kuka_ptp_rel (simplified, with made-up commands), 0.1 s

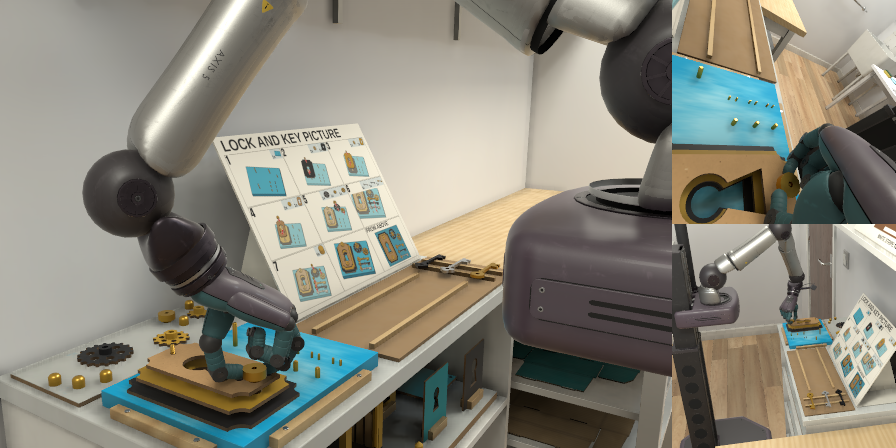R joints -5 60 32 97 136 -74 6, 410 116 44, 1 0 -100, -56 -83 0, 8, tips 19 30 107, 18 62 108, 7 45 62, -10 43 56, -22 42 51. Torso joints 790. Base. Camera 6 582 346, 53 -82 -22, -84 -55 0

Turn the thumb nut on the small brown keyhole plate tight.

PTP_REL {A1 1.84, A2 0.78, A3 1.45, A4 -0.45, A5 0.69, A6 -0.01, A7 3.03}
GRIP(11.2)
SET_thumb({thumb_x 0.1, thumb_y -3.1, thumb_z 0.7})
SET_index({index_x -0.2, index_y 2.4, index_z -0.2})
